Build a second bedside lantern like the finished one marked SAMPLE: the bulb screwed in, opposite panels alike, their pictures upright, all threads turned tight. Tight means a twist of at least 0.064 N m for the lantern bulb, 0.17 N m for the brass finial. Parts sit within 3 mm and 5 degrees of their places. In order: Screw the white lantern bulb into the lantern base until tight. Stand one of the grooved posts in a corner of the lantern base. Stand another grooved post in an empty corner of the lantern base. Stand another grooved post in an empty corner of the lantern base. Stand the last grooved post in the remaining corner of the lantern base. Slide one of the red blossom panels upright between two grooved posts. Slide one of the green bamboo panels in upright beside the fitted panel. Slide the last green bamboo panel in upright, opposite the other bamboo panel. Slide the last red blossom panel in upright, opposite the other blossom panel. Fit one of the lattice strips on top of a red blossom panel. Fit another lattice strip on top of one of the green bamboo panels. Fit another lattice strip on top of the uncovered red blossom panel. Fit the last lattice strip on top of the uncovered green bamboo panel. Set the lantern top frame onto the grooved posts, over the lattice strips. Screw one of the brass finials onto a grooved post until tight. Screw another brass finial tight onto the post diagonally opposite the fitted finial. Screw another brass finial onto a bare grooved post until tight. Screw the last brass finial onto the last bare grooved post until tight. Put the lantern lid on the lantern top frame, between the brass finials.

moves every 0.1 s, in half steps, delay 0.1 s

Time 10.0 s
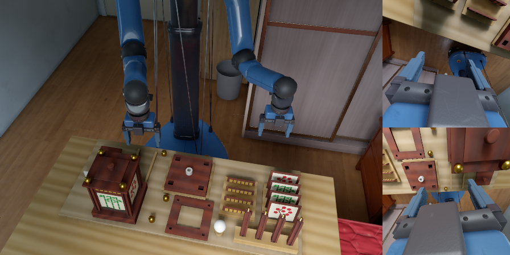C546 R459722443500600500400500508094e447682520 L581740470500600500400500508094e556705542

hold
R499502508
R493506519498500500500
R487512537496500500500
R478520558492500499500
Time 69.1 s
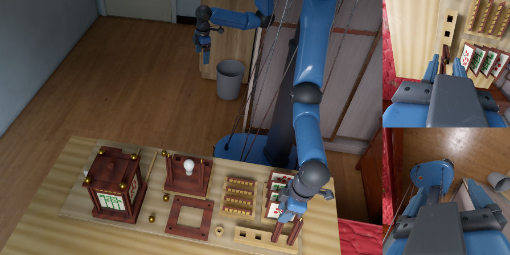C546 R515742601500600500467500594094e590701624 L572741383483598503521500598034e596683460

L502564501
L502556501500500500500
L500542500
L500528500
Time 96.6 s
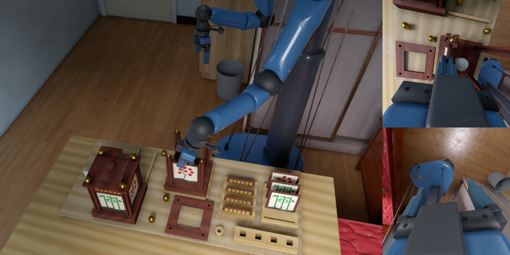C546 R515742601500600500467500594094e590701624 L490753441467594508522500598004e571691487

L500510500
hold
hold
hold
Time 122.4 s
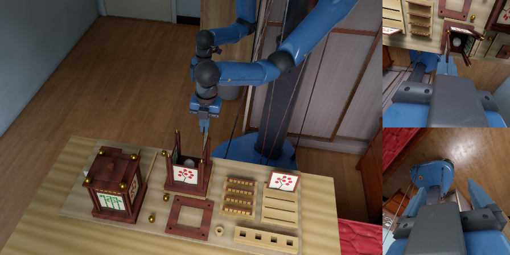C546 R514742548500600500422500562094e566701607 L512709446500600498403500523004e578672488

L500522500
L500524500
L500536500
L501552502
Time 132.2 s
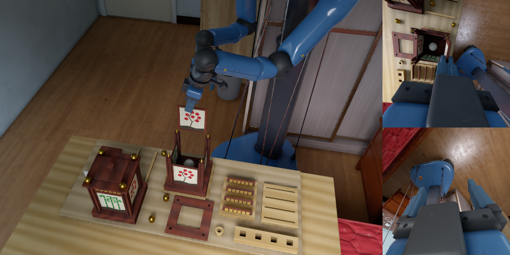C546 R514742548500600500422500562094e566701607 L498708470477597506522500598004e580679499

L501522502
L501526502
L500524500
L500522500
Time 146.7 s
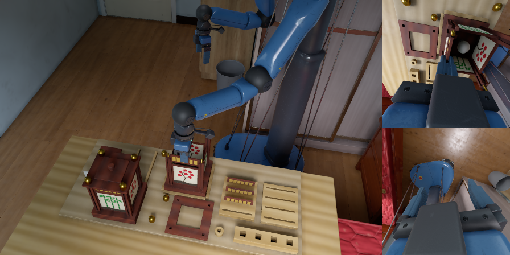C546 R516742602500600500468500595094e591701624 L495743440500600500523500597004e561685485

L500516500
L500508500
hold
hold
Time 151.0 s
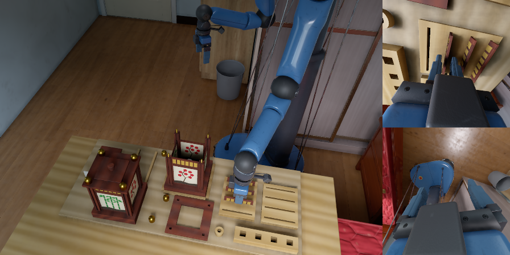C546 R516742602500600500468500595094e591701624 L547783423500600500521500598022e586696486

L500512500
hold
hold
hold
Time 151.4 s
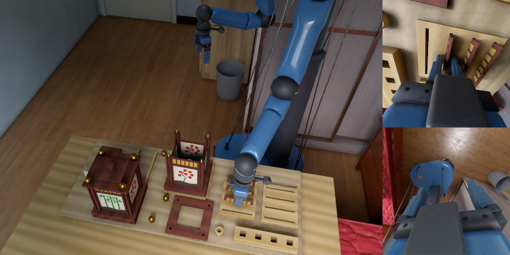C546 R516742602500600500468500595094e591701624 L547785423499600500521500598018e586696485

hold
hold
hold
L500498500
L500488500
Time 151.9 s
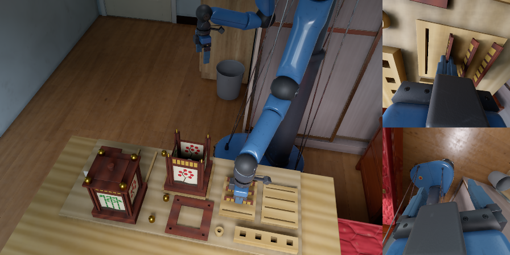C546 R516742602500600500468500595094e591701624 L547785423499600500521500598004e586696485

L500474500
L500450500
L499428502
L494410504502496501500
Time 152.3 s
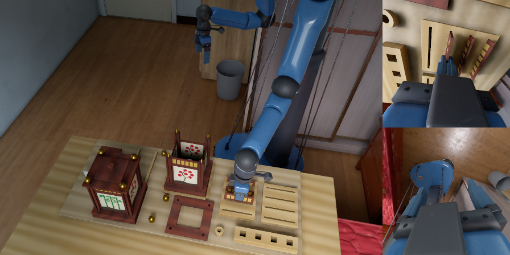C546 R516742602500600500468500595094e591701624 L547777423499600500521500598004e587697488

L487402508501490503500
L474402514500482506500
L459406520501474511500
L446414528501466515500
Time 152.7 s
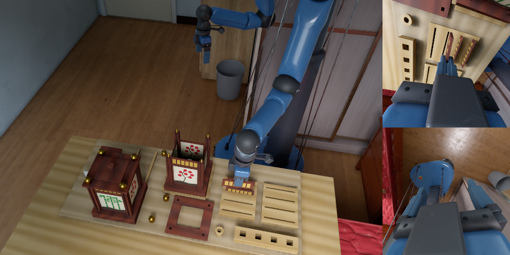C546 R516742602500600500468500595094e591701624 L542756425495600499510502599004e589698492

L437420531500460519500
L431422534497456520500
L430424533495454520500
L427432534494452517500
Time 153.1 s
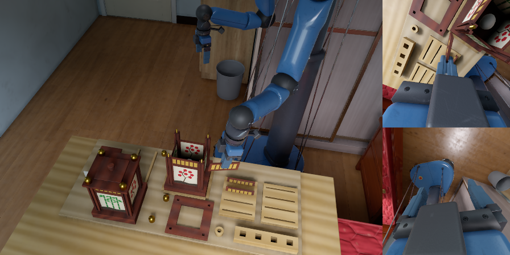C546 R516742602500600500468500595094e591701624 L528737432483598493479503598004e588699495

L426440538494448511500
L423452541499444504500
L417468546503440499500
L415486549509438492500
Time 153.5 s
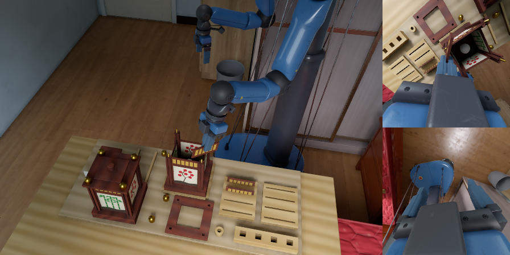C546 R516742602500600500468500595094e591701624 L511725441482597483441503581004e582698497

L417502552516436491500
L419512551520440490500
L427516547522446491500
L442514539520454496500
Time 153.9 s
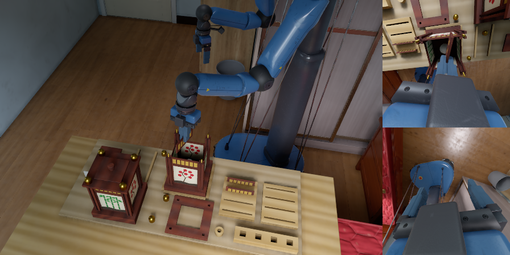C546 R515742602500600500468500595094e591701624 L493726452497599490411502545004e565691494

L455510531515464499500
L472510520511478499500
L483508511506488500500
hold
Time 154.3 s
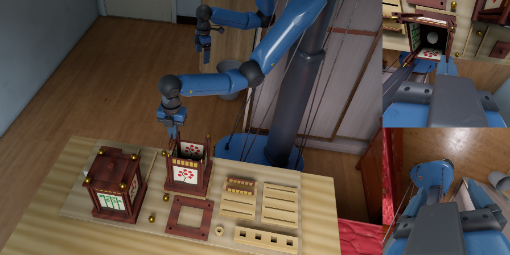C546 R516742602500600500468500595094e591701624 L484729458501600500403501523004e555684492

hold
hold
L500510500
L500518500499500502500
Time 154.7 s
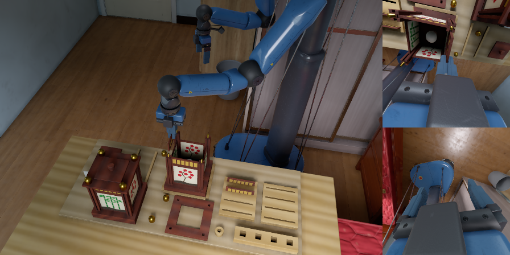C546 R516742602500600500468500595094e591701624 L483730458500600500402500522004e554684492

L501522498
L501522498
L500520500
L500520500
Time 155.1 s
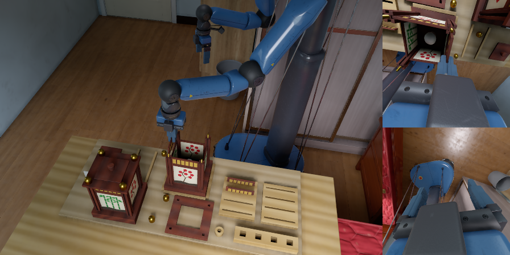C546 R516742602500600500468500595094e591701624 L483735458500600500402500522004e555685492

L500524500
L500530500
L500532500
L500532500
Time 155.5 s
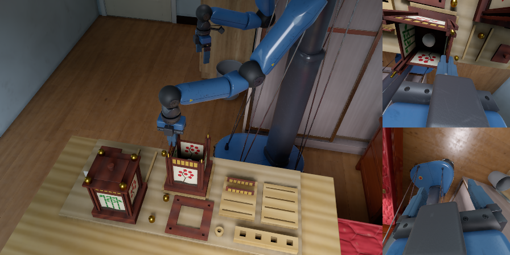C546 R516742602500600500468500595094e591701624 L483741458500600500402500522004e555685492

L502526501
L502518501
L500510500
hold
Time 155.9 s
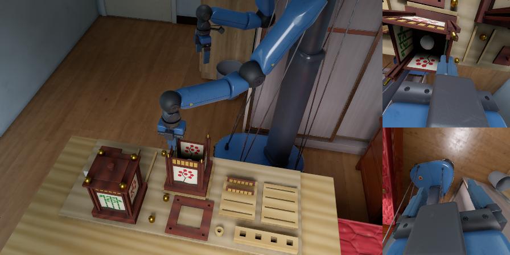C546 R516742602500600500468500595094e591701624 L483746458499600500403499522004e556685492

hold
hold
L500504500501500498518
hold
hold
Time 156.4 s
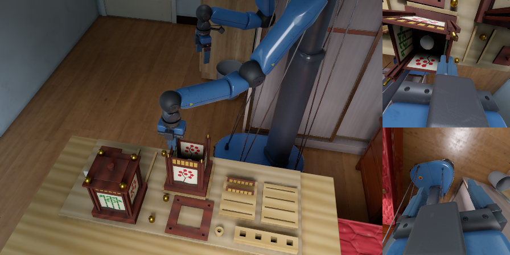C546 R516742602500600500468500595094e591701624 L483746458500600500402500522004e555685492

L502504501
hold
hold
L500492500
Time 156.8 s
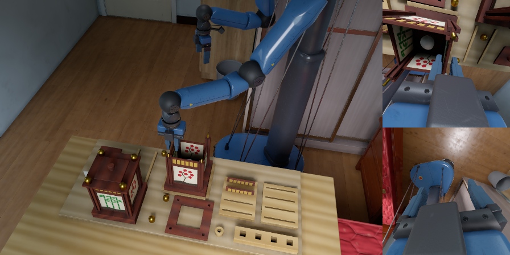C546 R516742602500600500468500595094e591701624 L483746458500600500402500522022e555685492

L500482500
L502464501
L503440499
L510430495499506502500
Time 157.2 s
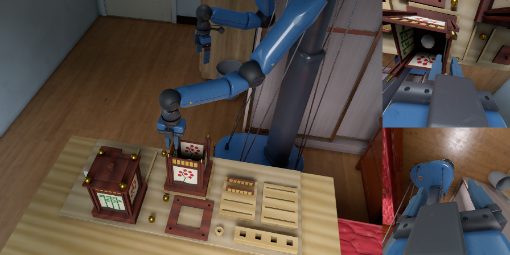C546 R516742602500600500468500595094e591701624 L483742458500600500402500522022e556685492

L524436491497516501500
L541456485496530501500
L558484478494542500500
L574510470493550502500
